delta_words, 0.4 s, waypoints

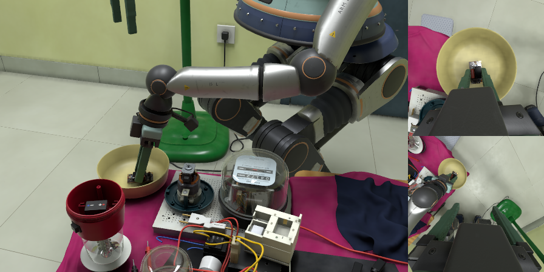R -174 268 851, 0 100 0, -50 0 87, 80. L -148 562 701, -29 96 -5, -14 1 99, 25. Camera 586, 0 55 83, 100 0 0

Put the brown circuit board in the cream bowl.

R right 0 L right 0 open 13
